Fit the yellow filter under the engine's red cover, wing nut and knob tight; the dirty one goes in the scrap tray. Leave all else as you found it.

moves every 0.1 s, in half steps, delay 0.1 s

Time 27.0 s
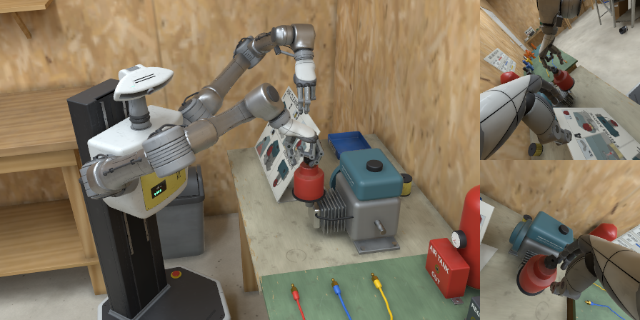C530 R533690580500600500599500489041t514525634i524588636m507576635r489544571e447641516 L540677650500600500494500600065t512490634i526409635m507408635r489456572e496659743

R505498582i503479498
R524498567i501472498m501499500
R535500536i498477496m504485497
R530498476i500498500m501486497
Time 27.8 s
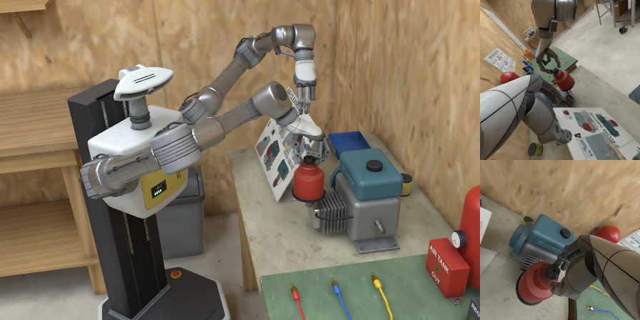C530 R538690581500600500600500491035t514525634i525576636m507575635r489544571e451642520 L540677650500600500494500600065t512490634i526409635m507408635r489456572e497659742

hold
Ri500495499
Ri500493499
R493498504i500492499
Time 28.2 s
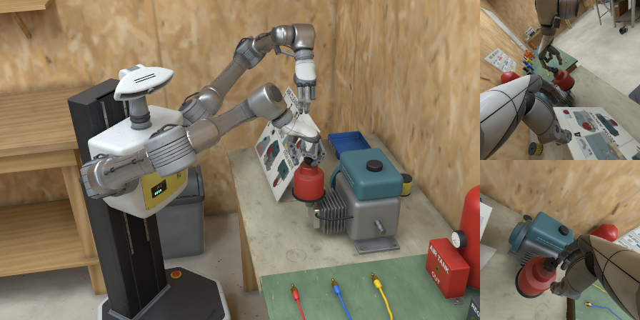C530 R535690580500600500600500490037t514525634i526581636m507576635r489544571e448642516 L540677651500600500494500600065t512490634i526409635m507408635r489456572e497659743

R477498517
R464498535i500491498
R476498561i500486498
R495498581i501477497
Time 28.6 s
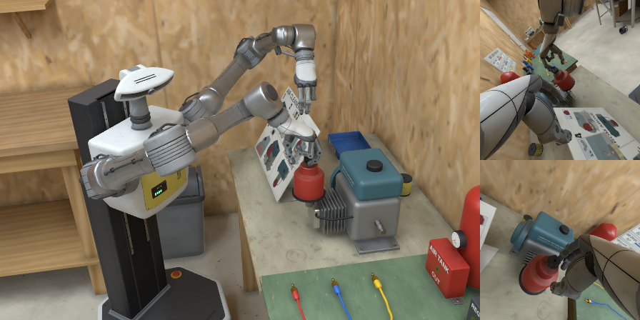C530 R532690582500600500599500488044t514525634i524594636m507576635r489544571e447641517 L540677650500600500495500600065t512490634i526409635m507408635r489456572e497659742

R518498569i500469497m501500500e536498551
R535500550i499469495
R533498490i500492498m502484496
R520500438i501508502m501495499
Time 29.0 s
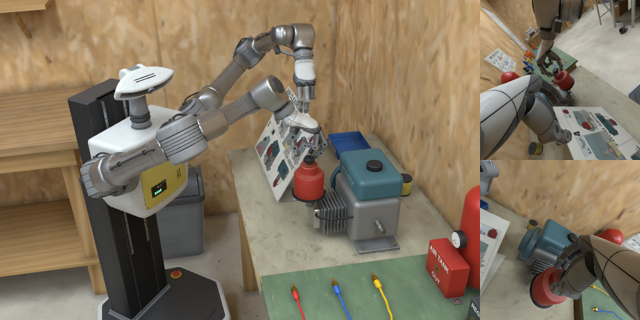C530 R538690593500600499600500490029t514525634i525564632m507577636r489544571e454640526 L539676652500600500494500600065t512490634i526409635m507408635r489456572e496659743

R492500424i500512503m500499500
R467500443m500502501
R452498488
R452496528e487484501
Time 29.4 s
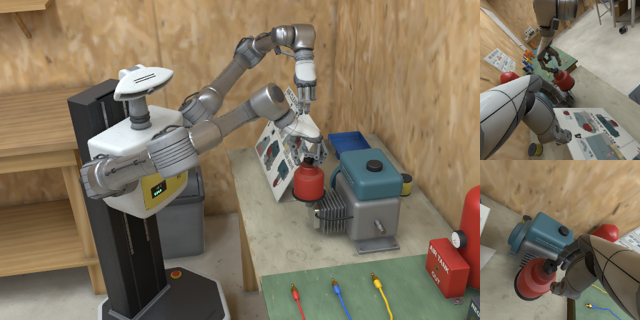C530 R536691579500600500600500490035t514525634i525577635m507576635r489544571e449643517 L540677650500600500494500600065t512490634i526409635m507408635r489456572e497659742

R473496561
R494498582i503486499
R518498572i503475499
R532500553i500474498m504489498
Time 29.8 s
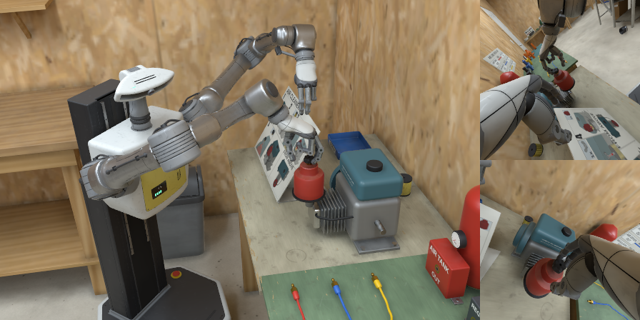C530 R534690588500600500599500488048t514525634i526586636m503592638r489544571e449640521 L540677649500600500495500600065t512490634i526409635m507408635r489456572e497659742

R534498495i500492499m502483496
R524498445i500503500m500494498
R498500426i500506501m500501500e478508457
R469500440
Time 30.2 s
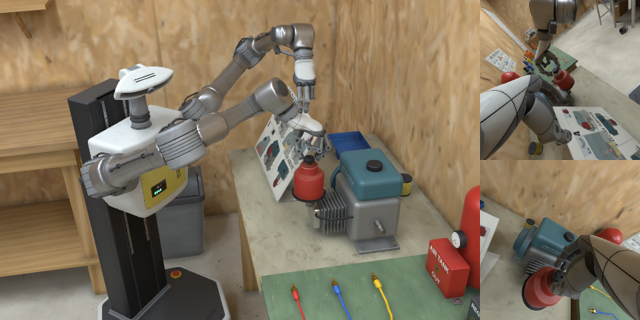C530 R540690586499600500600501491033t514524634i526573635m507574634r489544571e453643524 L540677651500600500494500600065t512490634i526409635m507408635r489456572e496659743

R452498480i500502500m500502501
R450496521
R470496555
R490498578i501485499
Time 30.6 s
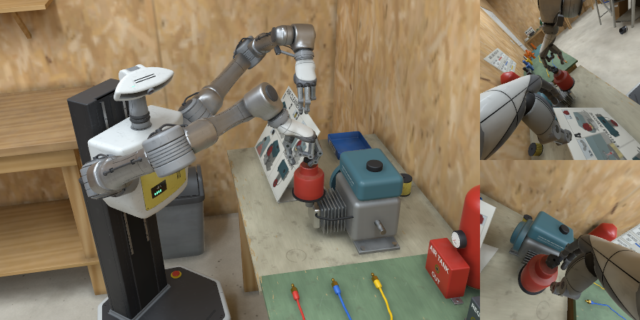C530 R532690581500600500599500489043t514525634i523593636m507576635r489544571e447641516 L540677650500600500494500600065t512490634i526409635m507408635r489456572e496659743

R512498572i502475498
R529498558i500473497m503492498
R534498506m502482497e518512516
R527498454i500502501m501492498
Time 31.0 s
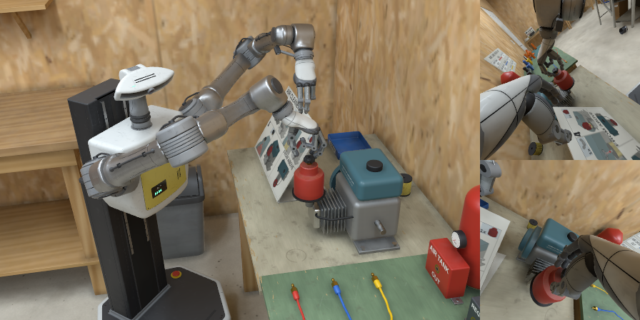C530 R538690593500600499600500490032t514525634i525569634m506578635r489544571e454641525 L540677652500600500494500600065t512490634i526409635m507408635r489456572e496659743

R502500428i500507502m501499500
R475500435m500502501
R456498473i500503501
R449498514i500501500
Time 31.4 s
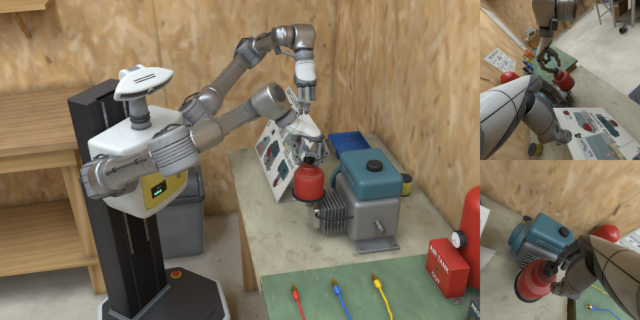C530 R537690580500600500600500491035t514525634i525576636m507575635r489544571e449643518 L540677650500600500494500600065t512490634i526409635m507408635r489456572e497659742

R464498549
R485498576i501487499e525484545
R509498575i503477498e535492555
R526498564i500473497m503494498e538506550
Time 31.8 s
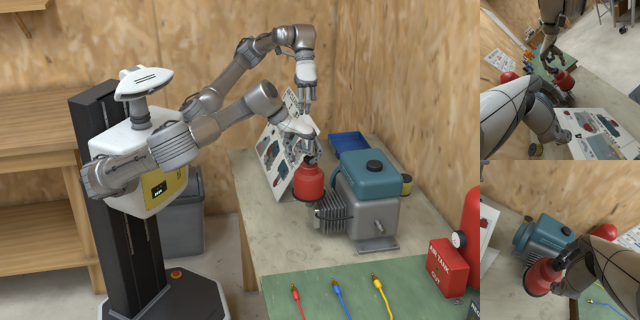C530 R534690586501600500599499488049t514525634i526591637m502589638r489544571e449640520 L540677649500600500495500600065t512490634i526409635m507408635r489456572e497659743

R532500516i499484497m503482496
R531498461i500501500m501489497
R509500429i500506502m501499500
R481500432i500507502m500502501
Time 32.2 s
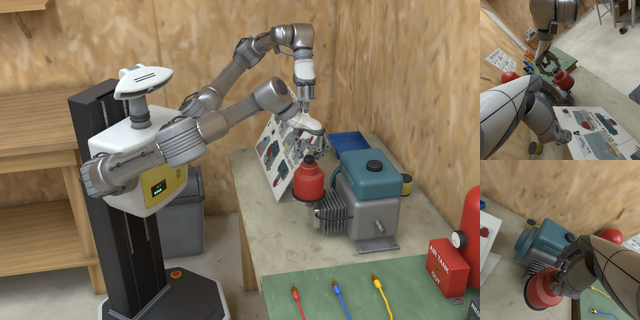C530 R540690587499600500600500491031t514525634i525571634m507573634r489544571e453642525 L539677651500600500494500600065t512490634i526409635m507408635r489456572e496659743

R458498466m500503501
R448496507e479486484
R460496545e498482516
R480498571i501488498e521486541
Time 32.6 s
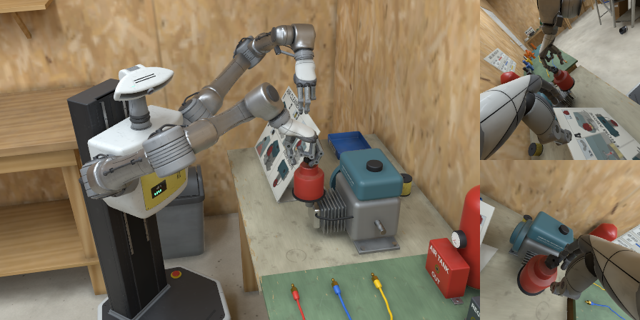C530 R533690581500600500599500489042t514525634i524590637m507576635r489544571e447642516 L540677650500600500494500600065t512490634i526409635m507408635r489456572e496659743

R507498575i502477498
R525498568i500472497m503495499
R531500523i499481497m503483498
R533498468i500499500m500490498
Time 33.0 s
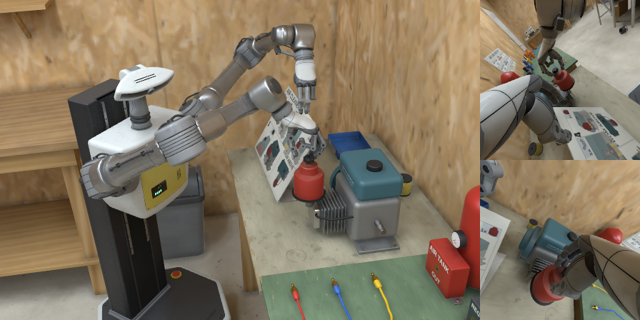C530 R537690593500600499600500490033t514525634i525570634m507579636r489544571e453640525 L540677651500600500494500600065t512490634i526409635m507408635r489456572e496659743

R513500431i500507502m500499500
R486502429i500508502
R461498460
R448496498m500501500e475486480
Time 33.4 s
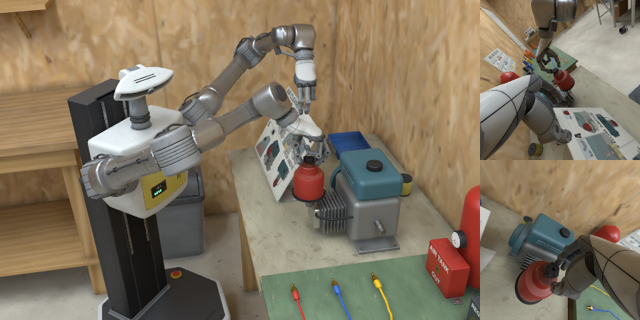C530 R538691580500600500600500491034t514525634i525575635m507575635r489544571e450643519 L540677650500600500494500600065t512490634i526409635m507408635r489456572e497659742

R459496538
R477498568
R501498575i503482498
R521496569i505474498
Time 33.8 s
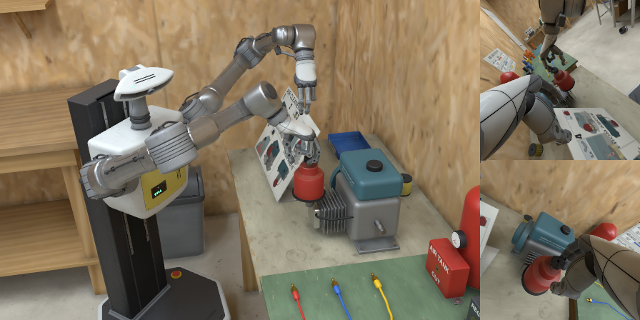C530 R533691584500600499599500487045t514525634i522596636m504576635r489544571e448640519 L540677649500600500495500600065t512490634i526409635m507408635r489456572e497659743

R517496540i501472497m503499500
R503498503i500478496m505492498
R497498475i500498500m502487497
R495498477i500508502m502486497
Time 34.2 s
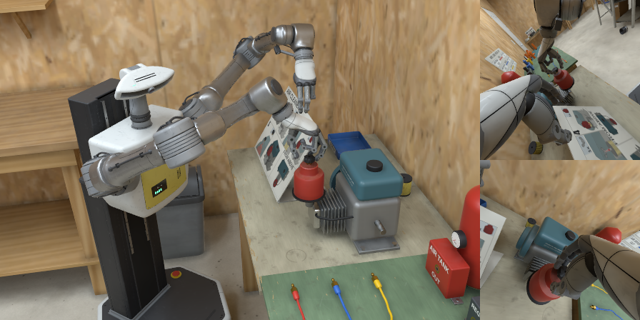C530 R536690589500600499600500490034t514525634i526566633m507585637r489544571e452641523 L540677652500600499494501600065t512490634i526409635m507408635r489456572e496659743

Ri500510502m500485496
Ri499506501m499484496
Ri498502500m499483495
Rm499483495
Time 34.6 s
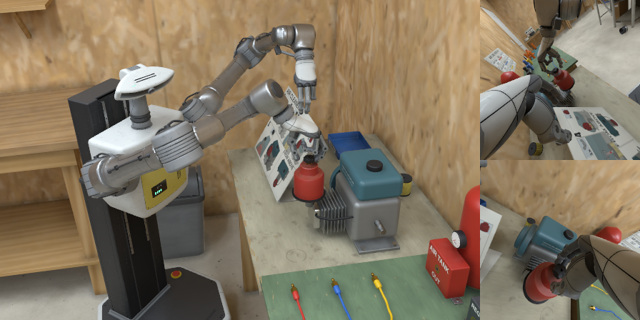C530 R537690586500600500600500491039t514525634i526579636m508582637r489544571e451642521 L540677650500600500494500600065t512490634i526409635m507408635r489456572e497659743

Rm499483495
Ri499497500m499482494
R491498503i499496500m499481494
Rm498481493
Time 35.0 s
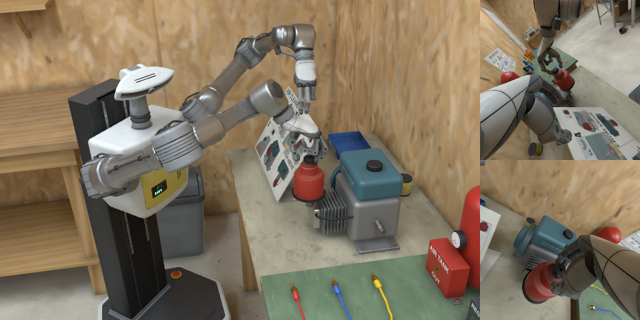C530 R537690586500600500600500491039t514525634i525580636m508581636r489544571e451642521 L540677650500600500494500600065t512490634i526409635m507408635r489456572e497659743

Ri500497499m499487495
Rt501504500i500498499m499495498
Rm500498499
Rt501504500i500499500m500498499
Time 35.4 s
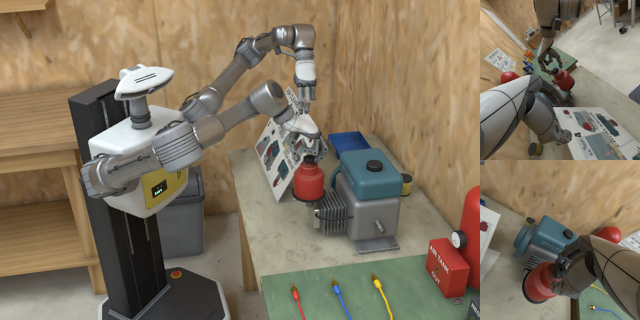C530 R537690586500600500600500491037t515527634i526580636m507582636r489544571e451642521 L540677650500600500494500600065t512490634i526409635m507408635r489456572e496659743

Rt501504500i500499500m500498499
Ri500499500m500498499
Rt500503500m500498499
Rt500502500m500499499
Rt500502500
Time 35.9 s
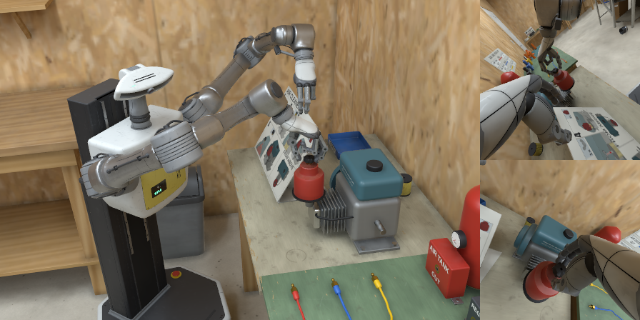C530 R536690586500600500600500491035t516533634i526582636m506585636r489544571e451642521 L540677650500600500494500600065t512490634i526409635m507408635r489456572e496659743

Rt500502500
Rt500502500m500499500
Rt500502500
Rt500502500
Rt500502501m500499500
Rt500502501
Rt501503500
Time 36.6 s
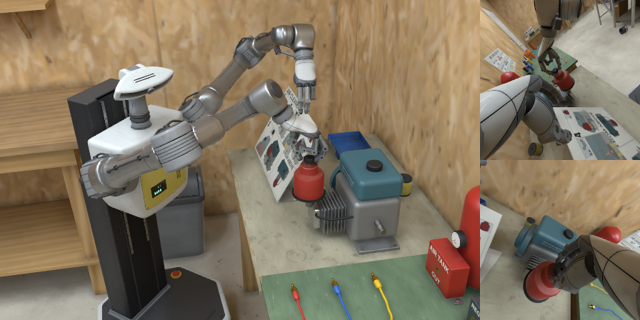C530 R536690586500600500600500491031t516537634i526582636m506585636r489544571e451642521 L540677650500600500494500600065t512490634i526409635m507408635r489456572e497659743

Rt501505500
Rt501505500
Rt500503500
Rt500505497i499495499m500496499
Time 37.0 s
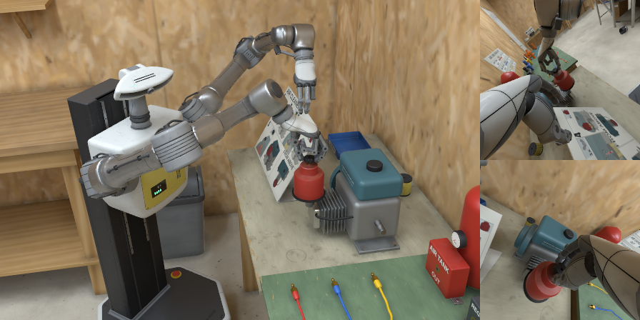C530 R536690586500600500600500491028t517540635i526582636m506586636r489544571e451642521 L540677650500600500494500600065t512490634i526409635m507408635r489456572e497659743

Rt501511495i499492498m500493498r500500497
Rt501516493i499490498m500490497
R496496499500498500500t501516494m500491498r500500497
R496496499500482500500t501516495r500500497
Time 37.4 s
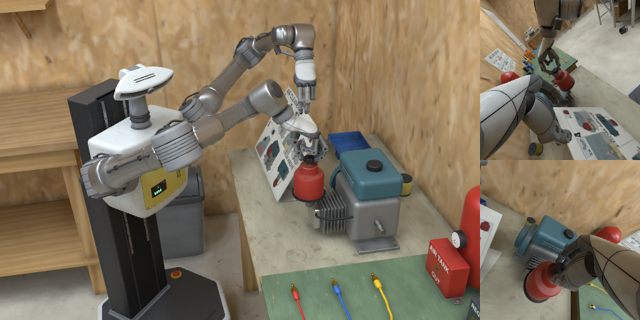C530 R536691586500600500600500491025t517541634i526581635m506584635r489544569e451642521 L540677650500600500494500600065t512490634i526409635m507408635r489456572e497659743

R497494500501462499500t501515495r500500497e495518477
R497492500501466499500t501515495r500500497
R496492501t501516494r500501497
R497490503t501516494r500501497
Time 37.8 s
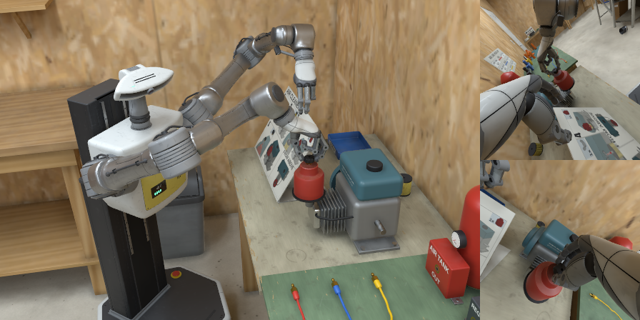C530 R536690586500600500599500510025t517541634i526580635m506584635r489544565e450644517 L540677650500600500494500600065t512490634i526409635m507408635r489456572e497659742

R497486503t501516494m501493498r500501497
Rt501516494
Rt501516493i499493499r500501498
Rt501516493
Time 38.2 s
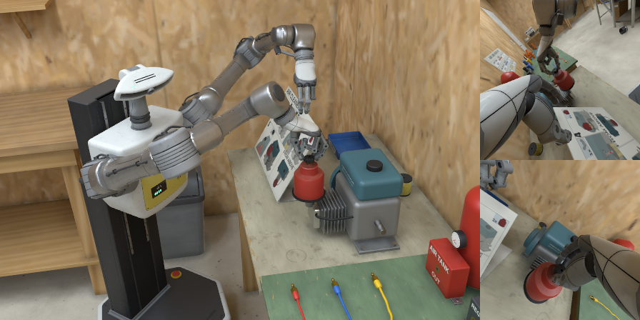C530 R536690586500600500599500511024t517541634i526579635m506584635r489545561e450644517 L540677650500600500494500600065t512490634i526409635m507408635r489456572e497659743

Rt501516494r500501499
Rt501516494
R496496501t501516494
R496502501500496500500t501516494
R496502501500462500500t501516494
R496500501500420500500t501516494
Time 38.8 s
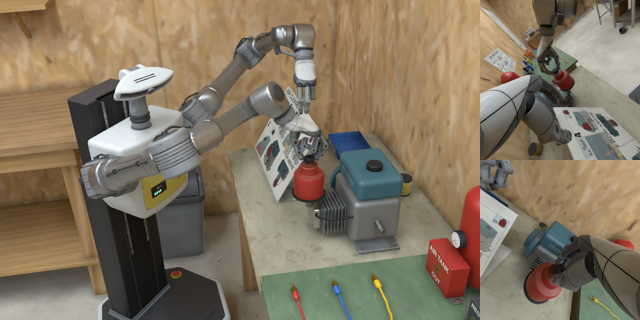C530 R536690586500600500599500512024t517541634i525579635m507584635r489546560e450644517 L540677650500600500494500600065t512490634i526409635m507408635r489456572e497659743

R497498500500432500500t500516494i500497499m500492498
R500496500500470500500t500515494i501500500m500492498
R500494500t500515495m500493499
R500492500t500515495i499498500m500495499
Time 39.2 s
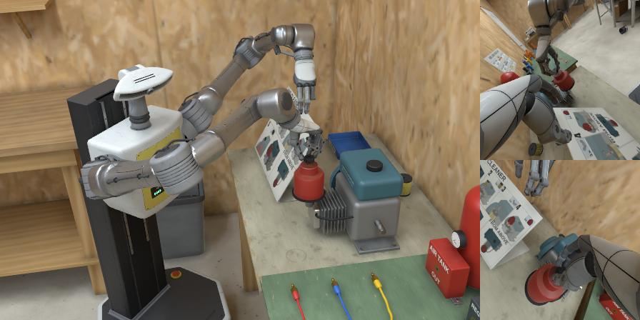C530 R536690587500600499586500551020t517542634i525574634m506582634r489546560e451651513 L540677650500600500494500600065t512490634i526409635m507408635r489456572e497659743

R499492499t500515494
Rt500516494
Rt500515494
Rt500515495
R497498500t500515495
Rt500515495
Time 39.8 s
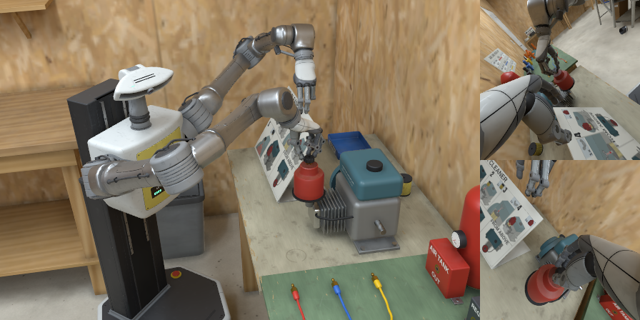C530 R535689587500600499586501551019t517542634i524572634m506582635r489546560e451651513 L540677650500600500494500600065t512490634i526409635m507408635r489456572e497659742

Rt500516494i500498499m500493498
Rt500515494m500492498
R497498500t500515495i500498500
Rt500515494
Rt500515494
Rt500516494m500491498
Rt499515494
Rt500508497m500495499
Rt500501500m500499500
Rt500499500i500501500m500501500
hold
Rt500500499i500502500m500501500
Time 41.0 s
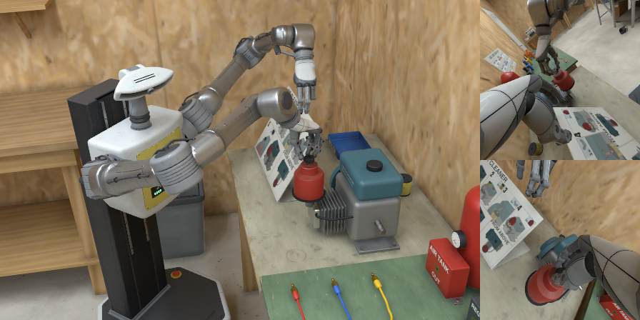C530 R535689587500600499586500551020t517541634i525571634m506583635r489546560e451651513 L540677651500600500494500600065t512490634i526409635m507408635r489456572e497659743

Ri500502500m500502500
Rt499497500i500505500m500505500
Rt498487500i500509501m500507500r500498505
Rt497482500i501507501m500505500
Rm500501500r500499507
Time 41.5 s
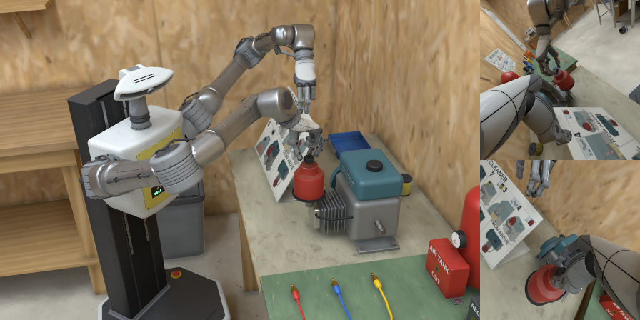C530 R535689587500600499586500551036t516533634i525579635m506590635r489545563e451651513 L540677650500600500494500600065t512490634i526409635m507408635r489456572e497659742

Rt499494500i501500500r500499506
Ri500499500m501498500r500499505
Ri500498500m501497500
Rm500497500
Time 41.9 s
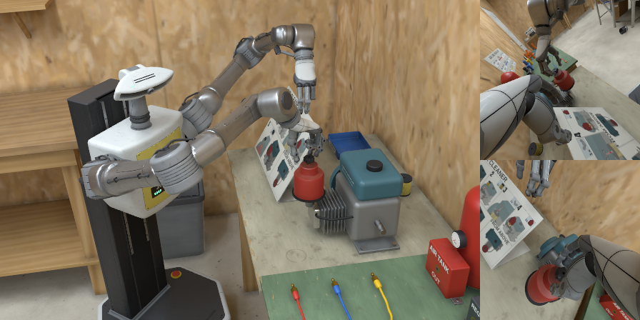C530 R535689587500600499586500551045t514523634i526580635m507589635r489543570e451651513 L540677650500600500494500600065t512490634i526409635m507408635r489456572e497659742

Rm500497500r500500501
Rm500497500
hold
Rm500497500
hold
Rm500497500
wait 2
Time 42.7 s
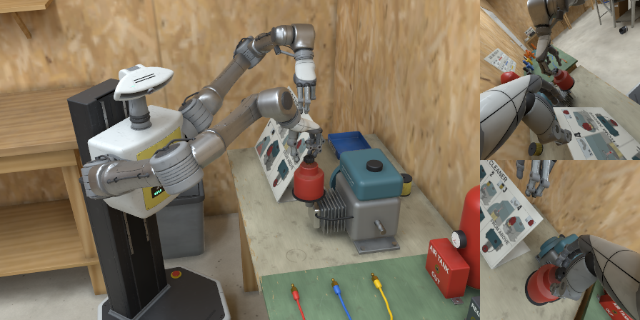C530 R535689587500600499586500551042t514523634i526579635m507583635r489543571e451651513 L540677650500600500494500600065t512490634i526409635m507408635r489456572e497659742

R499498499500516500500m500498500
R499496499501548499500m500497500
R499494499501562499500
R499498499500550500500
